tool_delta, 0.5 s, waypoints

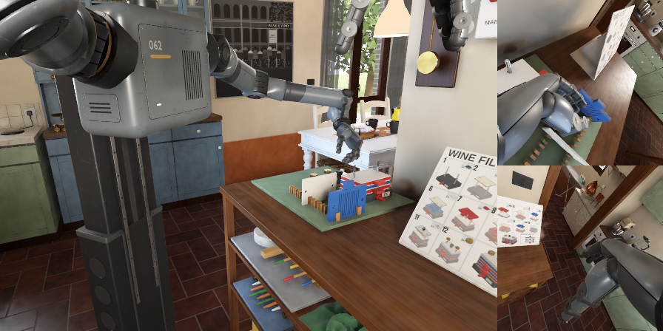R 173 -22 401, 0 100 0, 90 0 -43, 96, tips 17 -13 122, 29 106 123, 6 107 125, -18 107 121. L 323 301 1076, -56 42 -71, -80 -50 34, 17, tips 17 -30 124, 25 -64 125, 6 -64 124, -14 -64 121. Base. Camera 499, -1 30 95, 100 3 0

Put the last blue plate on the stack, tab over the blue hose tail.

R500500500 L537486552495455554501t500500500i500499500m500500500r500500500 B500500500
